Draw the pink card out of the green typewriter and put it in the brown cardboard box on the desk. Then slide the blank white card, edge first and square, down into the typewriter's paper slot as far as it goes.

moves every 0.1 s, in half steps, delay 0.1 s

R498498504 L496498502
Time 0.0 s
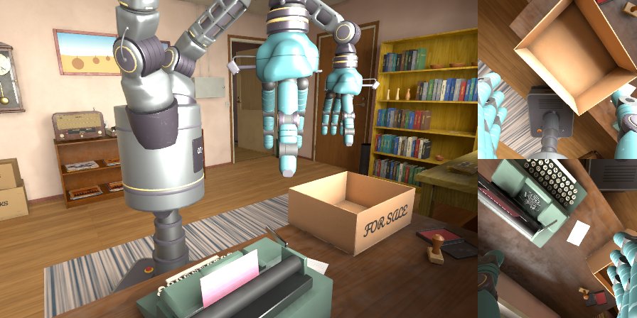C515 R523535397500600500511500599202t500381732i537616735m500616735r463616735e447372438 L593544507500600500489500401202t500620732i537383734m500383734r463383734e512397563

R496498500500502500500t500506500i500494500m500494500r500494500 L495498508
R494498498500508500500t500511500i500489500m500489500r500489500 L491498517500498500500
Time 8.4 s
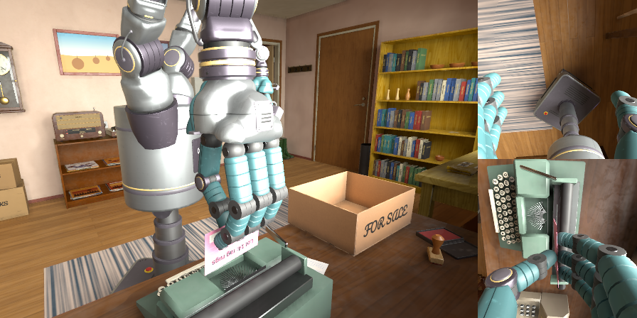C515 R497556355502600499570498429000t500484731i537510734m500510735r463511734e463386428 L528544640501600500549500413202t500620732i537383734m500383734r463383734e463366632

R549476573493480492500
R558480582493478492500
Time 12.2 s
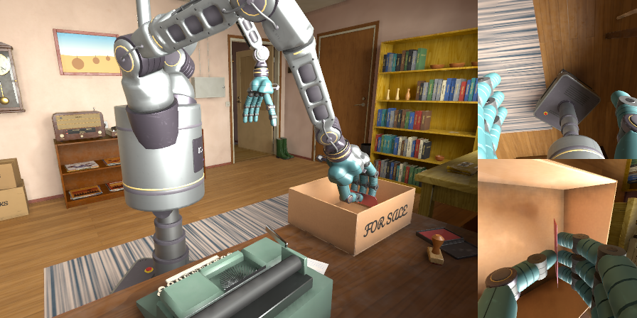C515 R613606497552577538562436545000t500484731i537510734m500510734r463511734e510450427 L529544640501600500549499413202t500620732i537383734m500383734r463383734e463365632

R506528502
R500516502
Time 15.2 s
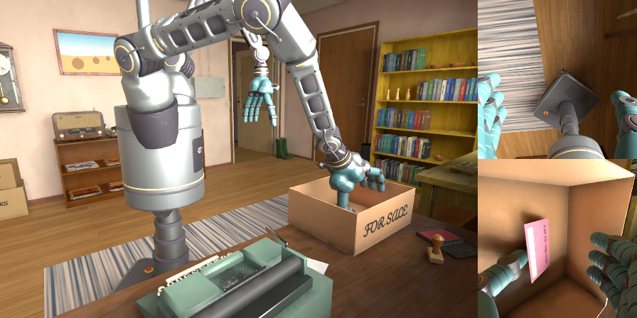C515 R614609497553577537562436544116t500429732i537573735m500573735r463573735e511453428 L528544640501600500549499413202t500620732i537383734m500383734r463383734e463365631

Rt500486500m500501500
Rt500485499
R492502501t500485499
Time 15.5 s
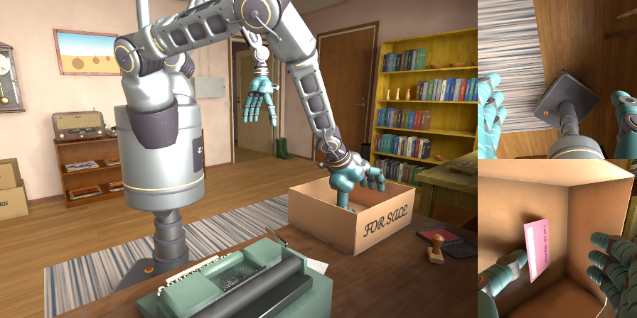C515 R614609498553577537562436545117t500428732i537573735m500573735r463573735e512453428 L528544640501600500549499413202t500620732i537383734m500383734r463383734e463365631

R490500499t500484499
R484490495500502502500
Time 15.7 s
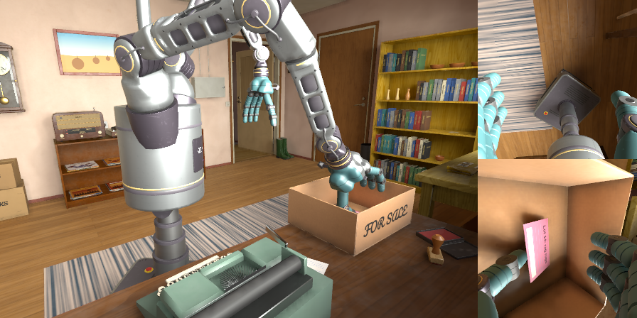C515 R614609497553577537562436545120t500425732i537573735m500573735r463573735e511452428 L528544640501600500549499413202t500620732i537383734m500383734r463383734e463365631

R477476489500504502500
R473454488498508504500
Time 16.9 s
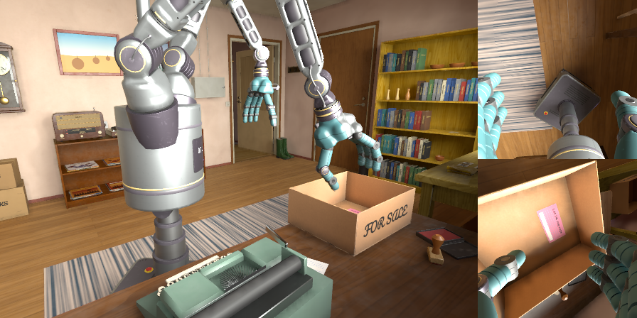C515 R596577484540591512588458523122t500423732i537574735m500574735r463574735e504400464 L528544640501600500549500413202t500620732i537383734m500383734r463383734e463365631

R429486425494532526500
R429494423494530528500
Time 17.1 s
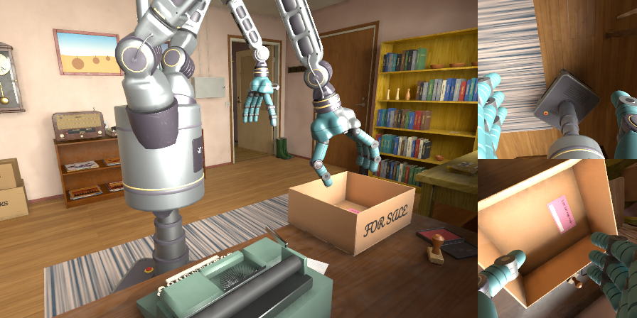C515 R587573475532595506594468511122t500423732i537574735m500574735r463574735e501393474 L528544640501600500549500413202t500620732i537383734m500383734r463383734e463365631

R429496421496530528500
R429498423496532526500
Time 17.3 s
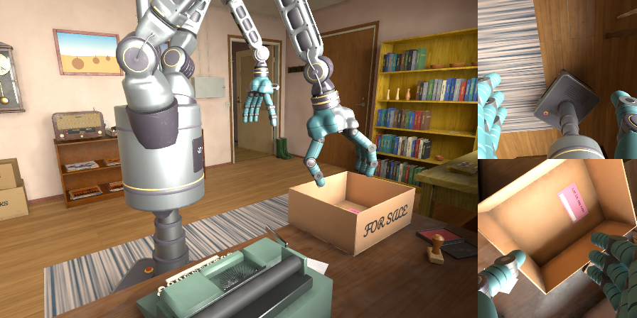C515 R580573467524597503597476501122t500423732i537574735m500574735r463574735e501392477 L528544639501600500549500413202t500620732i537383734m500383734r463383734e463365631

R427498421498532524500
R425496421497532522500
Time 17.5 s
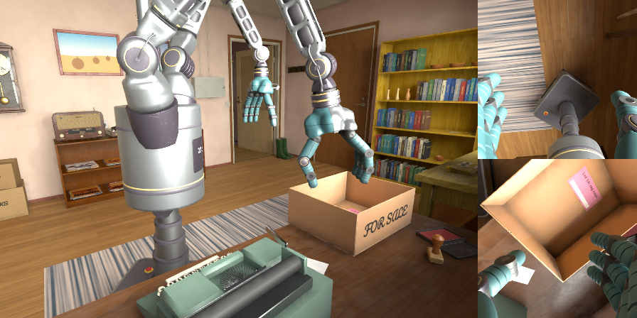C515 R575573461518598501598482493122t500423732i537574735m500574735r463574735e501391478 L529544640501600500549500413202t500620732i537383734m500383734r463383734e463365631

R424498419499530520500
R427504423501532516500
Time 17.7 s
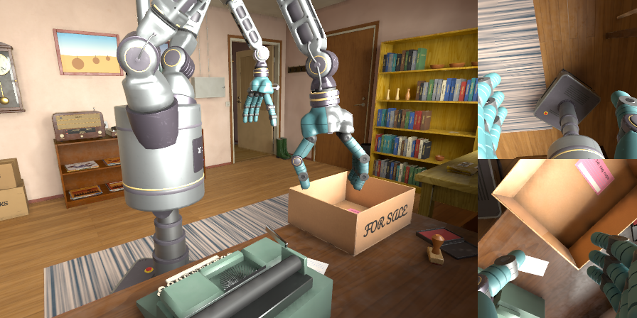C515 R567573453510599500598490482122t500423732i537574735m500574735r463574735e501391478 L528544640501600500549500413202t500620732i537383734m500383734r463383734e463365631

R431518426501532514500
R438536436501530510500
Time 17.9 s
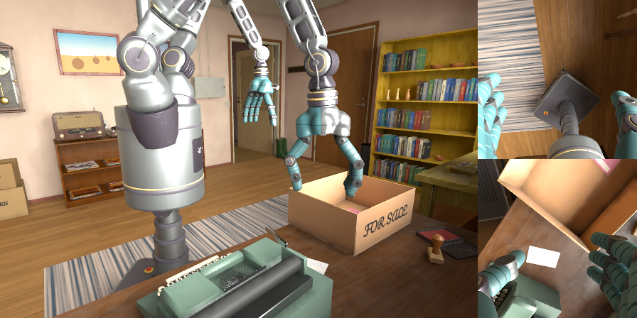C515 R559573445505600500596495471122t500423732i537574735m500574735r463574735e500391476 L528544640501600500549499413202t500620732i537383734m500383734r463383734e463365631

R450558449500528506500
R461578462498524504500e550572465
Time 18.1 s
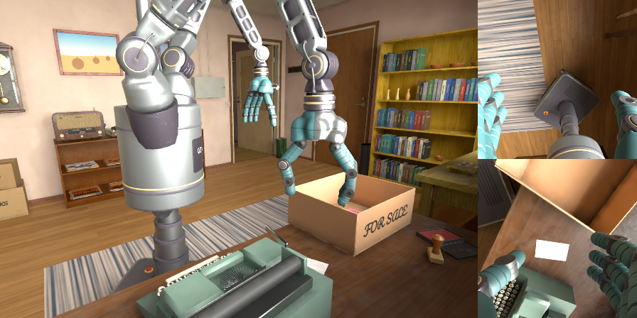C515 R553577438502600501592499461122t500423732i537574735m500574735r463574735e502394472 L528544639501600500549499413202t500620732i537383734m500383734r463383734e463365631

R474594478498518502500e556584466
R485600491498510500500e554590464
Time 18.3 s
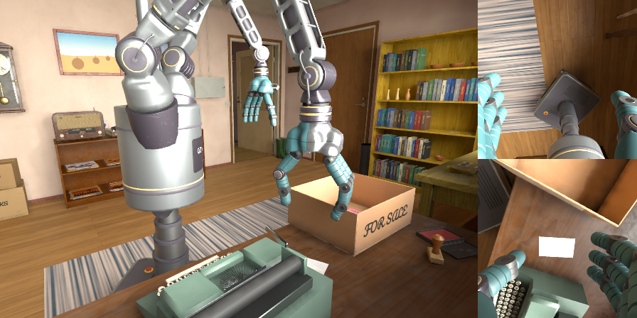C515 R549585433500600501588500452122t500423732i537574735m500574735r463574735e505399468 L528544640501600500549499413202t500620732i537383734m500383734r463383734e463365632

R492598495498504498500e548590463
R494586500e540584465
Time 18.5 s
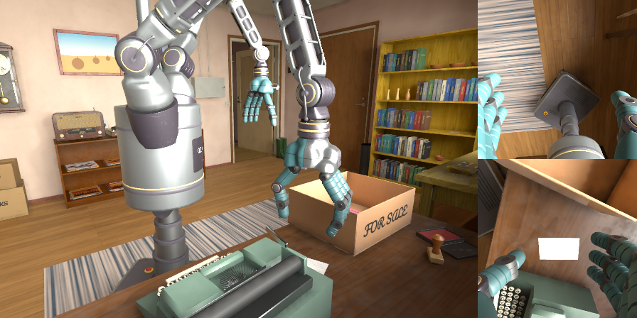C515 R547595432499600500586501448122t500423732i537574735m500574735r463574735e510407465 L529544640501600500549499413202t500620732i537383734m500383734r463383734e463365631

R498568502500500496500e530570470
R500546504e520554477
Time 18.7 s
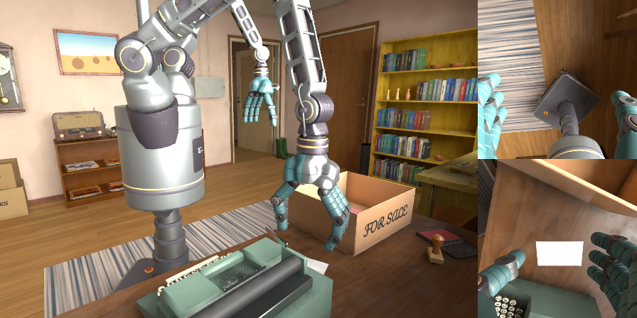C515 R547605431498600500585502448122t500423732i537574735m500574735r463574735e514414462 L529544639501600500549499413202t500620732i537383734m500383734r463383734e463365632

R500526504e513538481
Re507524487
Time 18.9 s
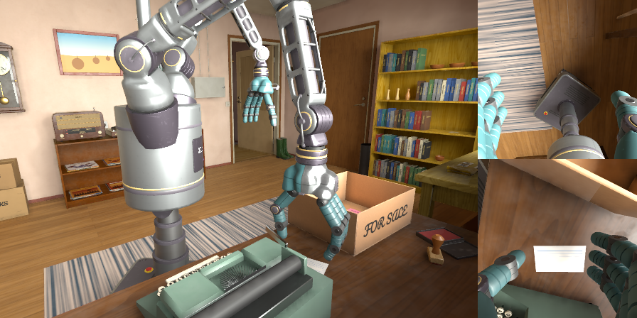C515 R547612431499600500585501448122t500423732i537574735m500574735r463574735e516420460 L528544639501600500549499413202t500620732i537383734m500383734r463383734e463365632

R498498502
hold
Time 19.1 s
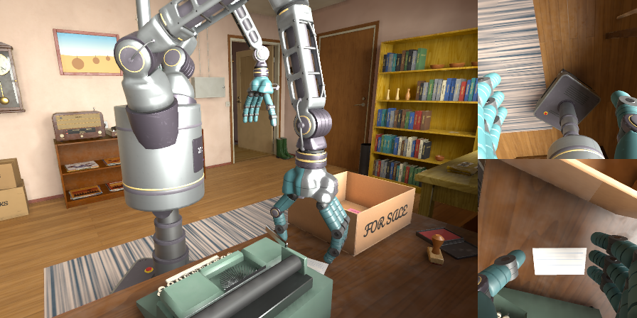C515 R547613431500600500585500448122t500423732i537574735m500574735r463574735e516420459 L528544640501600500549499413202t500620732i537383734m500383734r463383734e463365632

hold
hold
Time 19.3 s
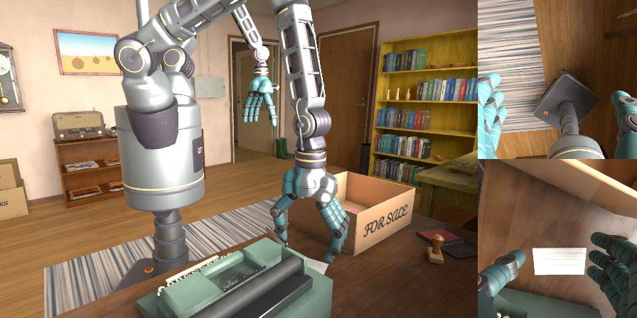C515 R547612431500600500585500448122t500423732i537574735m500574735r463574735e516420459 L528544640501600500549499413202t500620732i537383734m500383734r463383734e463365632

hold
R500498502
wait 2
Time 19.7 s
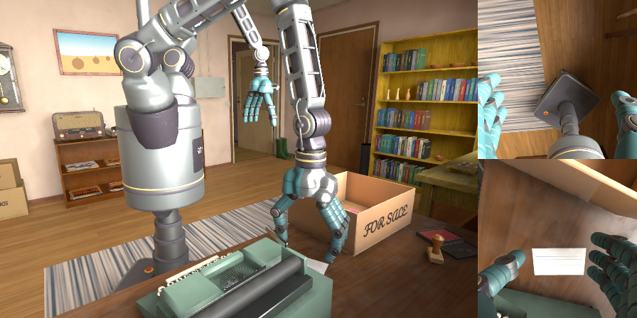C515 R547613431500600500585500448122t500423732i537574735m500574735r463574735e516420459 L528544640501600500549500413202t500620732i537383734m500383734r463383734e463365632

hold
R498510494
R497522488498498500500
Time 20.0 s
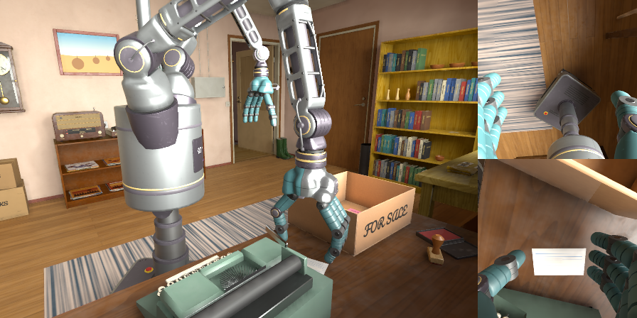C515 R547613431500600500585500448122t500423732i537574735m500574735r463574735e516420459 L529544640501600500549500413202t500620732i537383734m500383734r463383734e463365631

R497532488498496500500
R500532494
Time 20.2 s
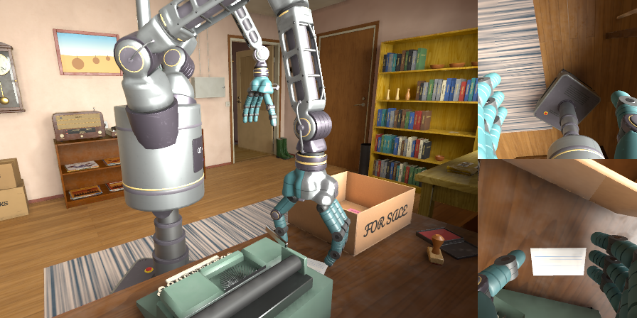C515 R547615430500600500586500448122t500423732i537574735m500574735r463574735e517423458 L528544640501600500549499413202t500620732i537383734m500383734r463383734e463365632

R498524498
R498512500
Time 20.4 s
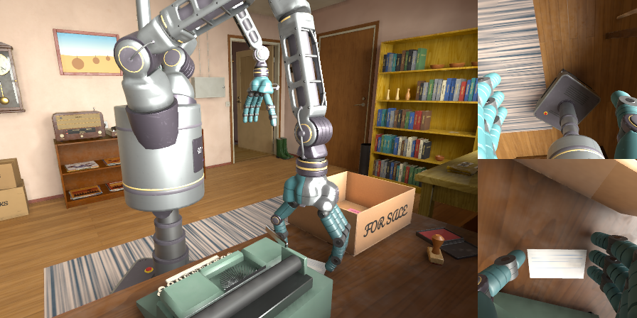C515 R547619429499600500586500450122t500423732i537574735m500574735r463574735e518426457 L529544639501600500549499413202t500620732i537383734m500383734r463383734e463365632

R496504504
hold
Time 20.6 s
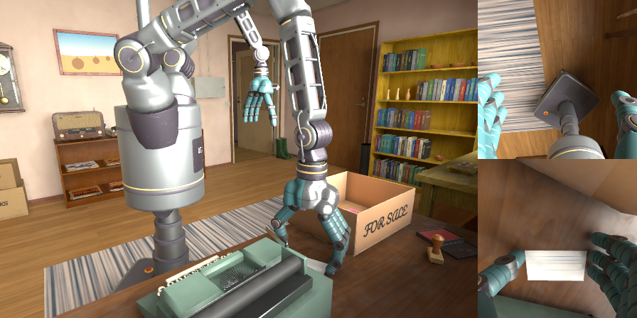C515 R547620429500600499586500450122t500423732i537573735m500573735r463573735e518427456 L529544640501600500549499413202t500620732i537383734m500383734r463383734e463365632

hold
hold
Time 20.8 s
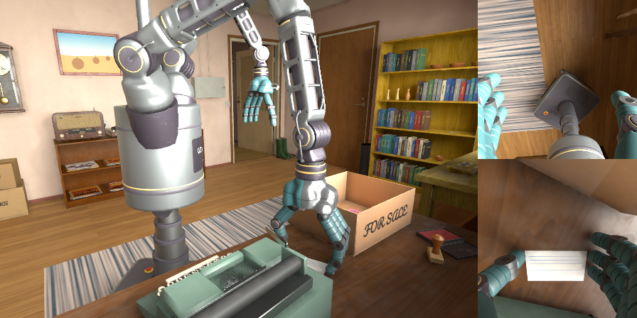C515 R547620429501600499586499450122t500423732i537574735m500574735r463574735e518427456 L528544640501600500549499413202t500620732i537383734m500383734r463383734e463365631

Rt500502500i500497500m500498500r500497500
Rt500508500i500492500m500492500r500492500
Rt500512500i500488500m500488500r500488500
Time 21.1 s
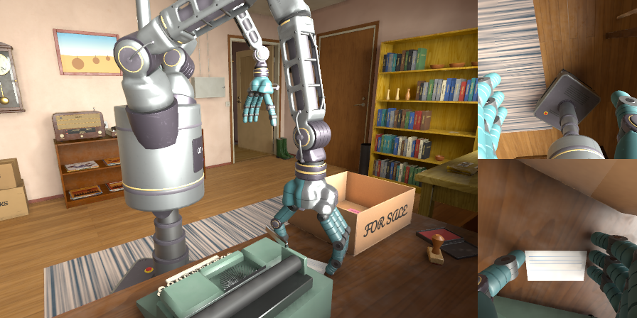C515 R547620429501600499586499450120t500425732i537572735m500572735r463572735e518427456 L528544640501600500549500413202t500620732i537383734m500383734r463383734e463365631

Rt500512500i500488500m500488500r500488500
Rt500512500i500488500m500488500r500488500
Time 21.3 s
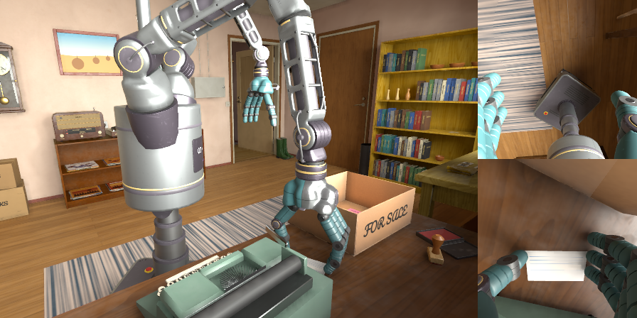C515 R547620429500600499586499450105t500432732i537564735m500565735r463564735e518427456 L528544640501600500549499413202t500620732i537383734m500383734r463383734e463365631

Rt500512500i500488500m500488500r500488500
Rt500512500i500490500m500489500r500489500
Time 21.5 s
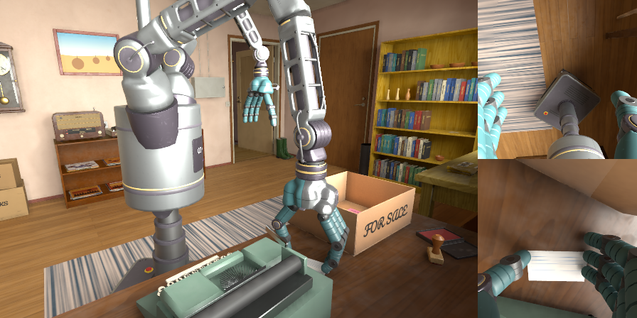C515 R547620429500600499586499450093t500437732i537557735m500559735r463558735e518427456 L528544640501600500549499413202t500620732i537383734m500383734r463383734e463365631

Rt500505500i500495500m500495500r500495500
Rt500502500i500501500m500499500r500499500
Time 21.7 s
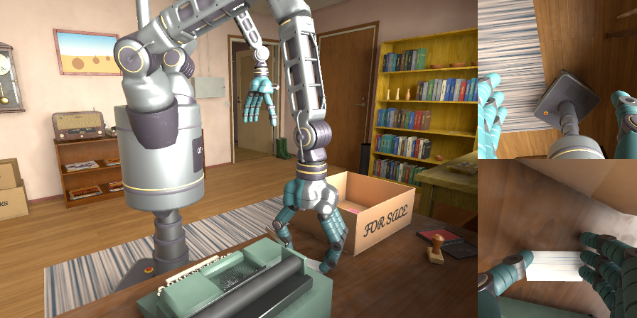C515 R547620429500600499586499450089t500439732i537553735m500557735r463556735e518427456 L528544640501600500549499413202t500620732i537383734m500383734r463383734e463365631

Rt500506499i500499499m500497499r500497499
Rt500510498i500497499m500495499r500495499
Rt500511498i500496499m500494499r500494499
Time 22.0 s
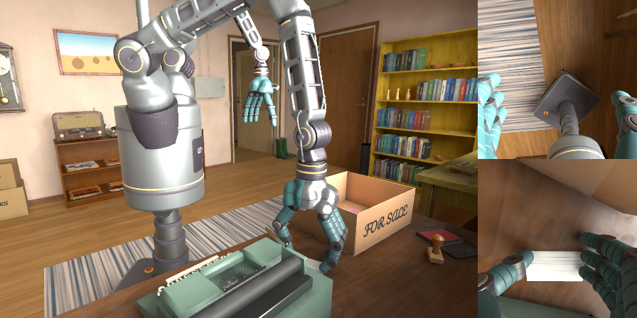C515 R547620429500600499586499450089t500440732i537553734m500557734r463556734e518427456 L528544640501600500549499413202t500620732i537383734m500383734r463383734e463365631

Ri500497500
hold
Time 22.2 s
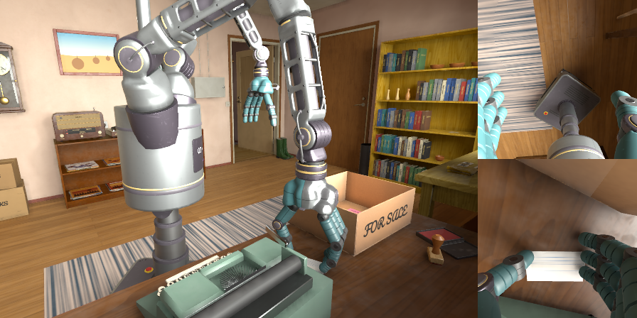C515 R547620429500600499586499450089t500440732i537550734m500557734r463557734e518427456 L528544640501600500549499413202t500620732i537383734m500383734r463383734e463365631

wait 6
R496500502
R496494502
R496480502
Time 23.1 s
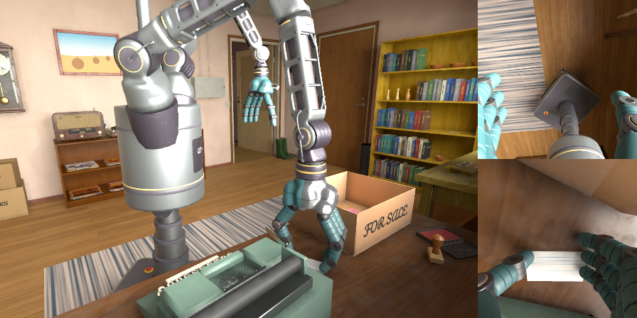C515 R547620429500600499586499450089t500440732i537549734m500558734r463557734e518427456 L528544640501600500549499413202t500620732i537383734m500383734r463383734e463365631

R498464502
R500440502
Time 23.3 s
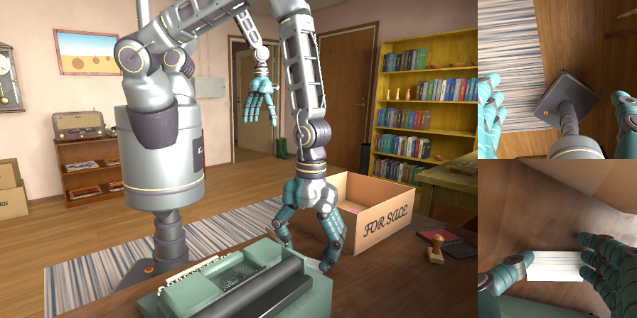C515 R547617429500600499586499449089t500440732i537549734m500558734r463557734e517424457 L529544639501600500549500413202t500620732i537383734m500383734r463383734e463365631

R498426502
R498412502
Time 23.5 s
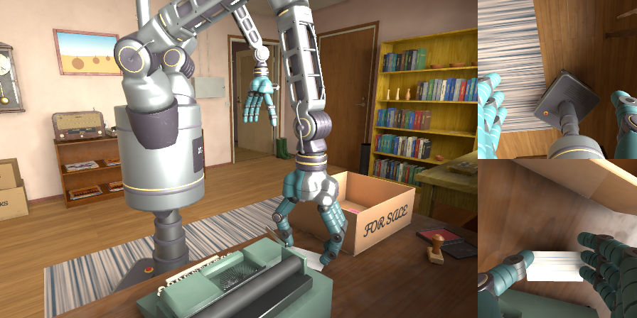C515 R547612429501600499586499449089t500440732i537549734m500558734r463557734e516421458 L528544639501600500549500413202t500620732i537383734m500383734r463383734e463365631

R498408502
R498406500502502502500
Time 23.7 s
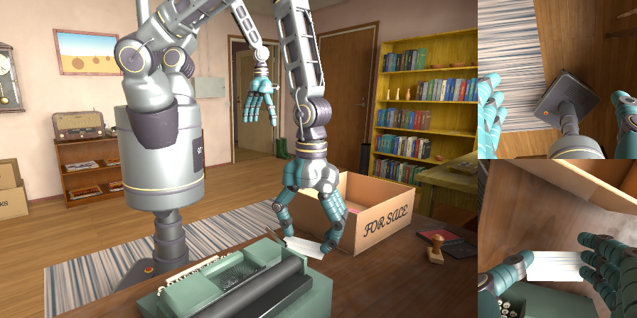C515 R547601429501600499586499449089t500440732i537549734m500558734r463557734e511410461 L528544640501600500549500413202t500620732i537383734m500383734r463383734e463365631

R496408500504504500500
R494414496508510497500
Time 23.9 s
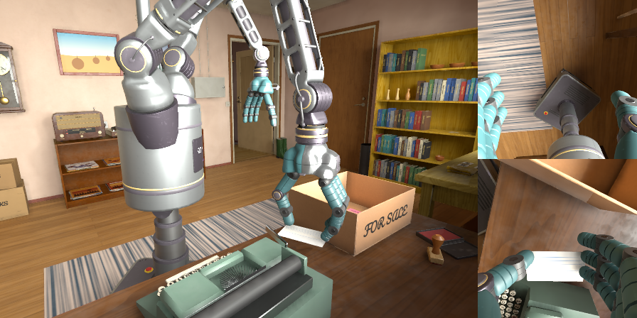C515 R547592429502600501585499448089t500440732i537549734m500558734r463557734e506403462 L529544640501600500549500413202t500620732i537383734m500383734r463383734e463366631

R491420493510516495500
R487428485515522491500
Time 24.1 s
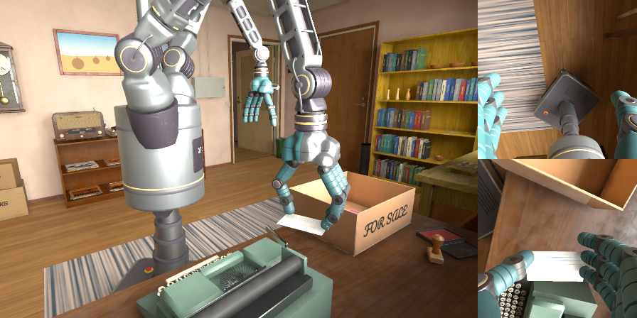C515 R546585428503600503584499445089t500440732i537549734m500558734r463557734e503400461 L529544640501600500549500413202t500620732i537383734m500383734r463383734e463365631

R483434481519526489500
R476440474521528485500e432474418
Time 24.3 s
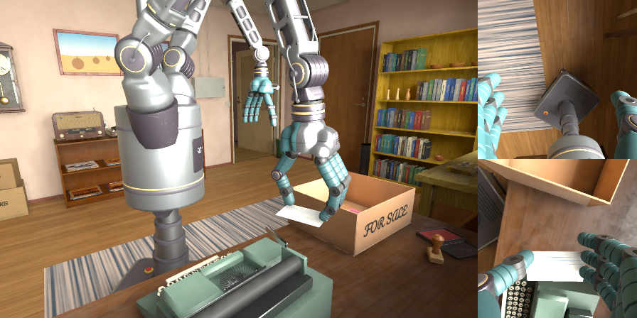C515 R546578427508599507579498439089t500440732i537549734m500558734r463557734e497394457 L529544640501600500549499413202t500620732i537383734m500383734r463383734e463366631

R474442470521530483500e426478417
R470446466519530481500e418484413
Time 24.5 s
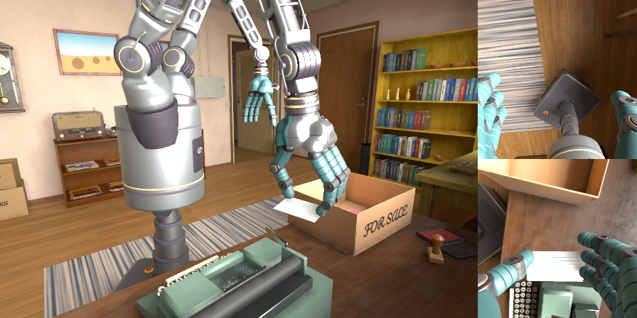C515 R544573425514598513572499431089t500440732i537549734m500558734r463557734e489390450 L528544639501600500549500413202t500620732i537383734m500383734r463383734e463365632

R468450464519530481500e414490414
R463456462519530479500
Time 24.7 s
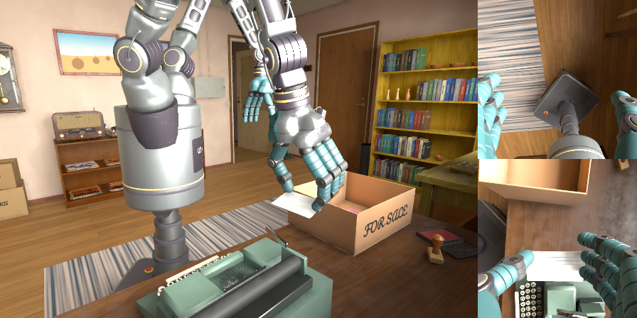C515 R541568421522596516564498424089t500440732i537549734m500558734r463557734e479386442 L528544639501600500549500413202t500620732i537383734m500383734r463383734e463366632

R463458458519530479500
R461462459516530477500e426502437
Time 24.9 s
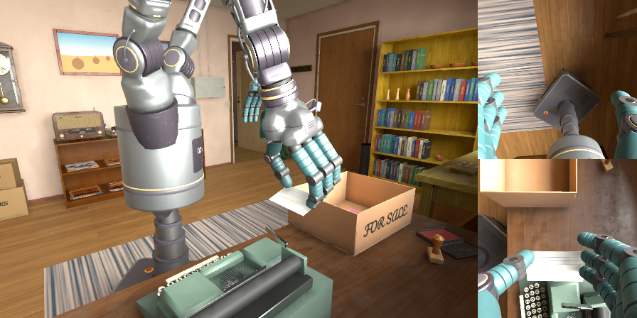C515 R537563416533592519554499416089t500440732i537549734m500558734r463557734e463383431 L528544640501600500549499413202t500620732i537383734m500383734r463383734e463366632

R461464459514530477500
R459468459512530477500
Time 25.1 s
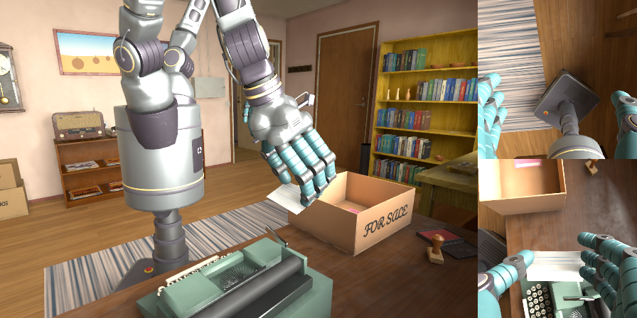C515 R534560413540590520547499412089t500440731i537549734m500558734r463557734e459382429 L528544639501600500549499413202t500620732i537383734m500383734r463383734e463366632

R459470457510530475500
R457474457510530473500
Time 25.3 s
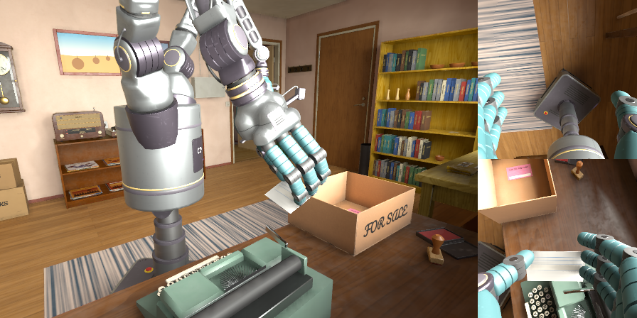C515 R531557409549586518537499407089t500440731i537549734m500558734r463557734e450381425 L528544640501600500549499413202t500620732i537383734m500383734r463383734e463366632

R457478457510530473500
R457480457508530473500
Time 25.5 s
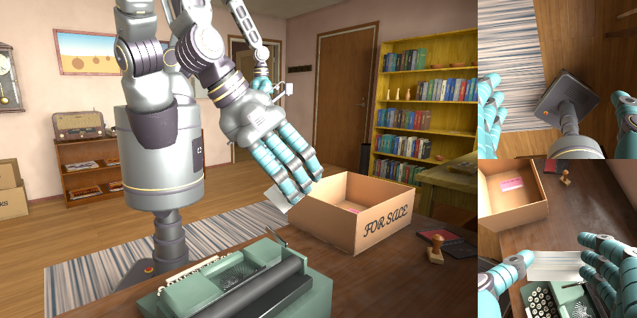C515 R526554403560579514524499403089t500440731i537549734m500558734r463557734e440381421 L528544640501600500549499413202t500620732i537383734m500383734r463383734e463366632

R459482459506530474500
R457484459504530474500
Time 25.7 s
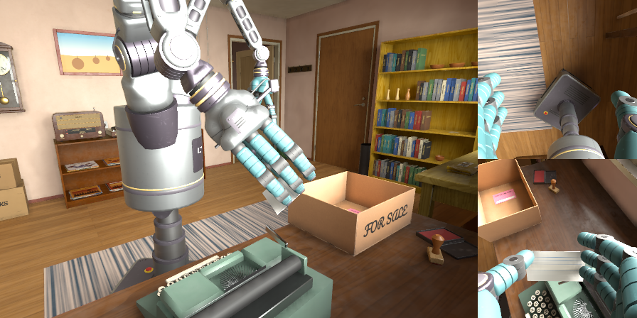C515 R523552399566574510516499401089t500440731i537549734m500558734r463557734e438381420 L528544639501600500549499413202t500620732i537383734m500383734r463383734e463366632

R457488459502530474500
R457490457500530474500
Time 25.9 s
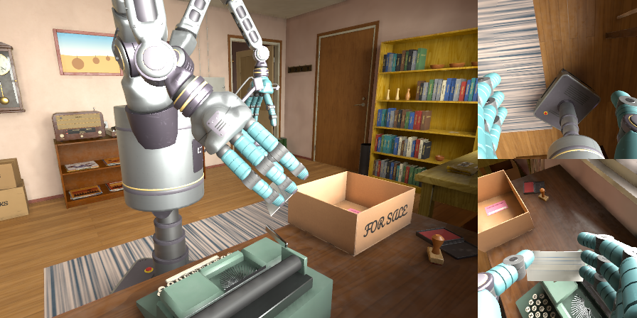C515 R519550393575566501503499400089t500440731i537549734m500558734r463557734e434383416 L528544640501600500549499413202t500620732i537383734m500383734r463383734e463366632

R457492457500530474500
R457494457500530472500
